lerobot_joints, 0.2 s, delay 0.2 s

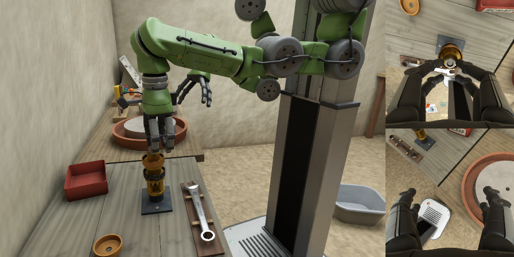R joints 32 -30 14 148 155 149 169, 328 -192 185, 46 34 -82, 50 -86 -9, 126, tips 18 -74 147, 18 74 147, -18 74 147, -18 -74 147. L joints -9 -4 85 23 132 131 -130, 541 125 164, 0 0 -100, -2 -100 0, 21, tips 18 19 147, 18 -19 147, -18 -19 146, -18 19 146. Torso joints 746. Base. Camera 670 680 425, -35 -87 -36, -93 37 -1
{"right_j1.pos": 31.5, "right_j2.pos": -30.2, "right_j3.pos": 14.1, "right_j4.pos": 147.8, "right_j5.pos": 154.6, "right_j6.pos": 148.7, "right_j7.pos": 169.0, "right_grip.pos": 100, "right_thumb_x.pos": 18.4, "right_thumb_y.pos": -73.8, "right_thumb_z.pos": 146.7, "right_index_x.pos": 18.4, "right_index_y.pos": 73.7, "right_index_z.pos": 146.7, "right_middle_x.pos": -18.4, "right_middle_y.pos": 73.7, "right_middle_z.pos": 146.7, "right_ring_x.pos": -18.4, "right_ring_y.pos": -73.6, "right_ring_z.pos": 146.7, "left_j1.pos": -9.0, "left_j2.pos": -3.6, "left_j3.pos": 85.3, "left_j4.pos": 22.6, "left_j5.pos": 132.0, "left_j6.pos": 131.5, "left_j7.pos": -130.0, "left_grip.pos": 17, "left_thumb_x.pos": 18.0, "left_thumb_y.pos": 18.5, "left_thumb_z.pos": 146.6, "left_index_x.pos": 18.4, "left_index_y.pos": -19.0, "left_index_z.pos": 146.7, "left_middle_x.pos": -18.4, "left_middle_y.pos": -19.1, "left_middle_z.pos": 146.4, "left_ring_x.pos": -18.4, "left_ring_y.pos": 19.0, "left_ring_z.pos": 146.4, "t1.pos": 745.7, "forward.pos": 0.0, "left.pos": 0.0, "turn_left.pos": 0.0}

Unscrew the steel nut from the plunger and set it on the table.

{"right_j1.pos": 31.5, "right_j2.pos": -30.2, "right_j3.pos": 14.1, "right_j4.pos": 147.8, "right_j5.pos": 154.6, "right_j6.pos": 148.7, "right_j7.pos": 169.0, "right_grip.pos": 100, "right_thumb_x.pos": 18.4, "right_thumb_y.pos": -73.8, "right_thumb_z.pos": 146.7, "right_index_x.pos": 18.4, "right_index_y.pos": 73.6, "right_index_z.pos": 146.7, "right_middle_x.pos": -18.4, "right_middle_y.pos": 73.6, "right_middle_z.pos": 146.7, "right_ring_x.pos": -18.4, "right_ring_y.pos": -73.6, "right_ring_z.pos": 146.7, "left_j1.pos": -9.1, "left_j2.pos": -3.6, "left_j3.pos": 84.9, "left_j4.pos": 23.3, "left_j5.pos": 131.7, "left_j6.pos": 132.1, "left_j7.pos": -127.3, "left_grip.pos": 1, "left_thumb_x.pos": 18.0, "left_thumb_y.pos": 13.7, "left_thumb_z.pos": 146.3, "left_index_x.pos": 18.4, "left_index_y.pos": -16.4, "left_index_z.pos": 146.8, "left_middle_x.pos": -18.4, "left_middle_y.pos": -13.0, "left_middle_z.pos": 146.4, "left_ring_x.pos": -18.4, "left_ring_y.pos": 13.3, "left_ring_z.pos": 146.4, "t1.pos": 745.8, "forward.pos": 0.0, "left.pos": 0.1, "turn_left.pos": 0.0}
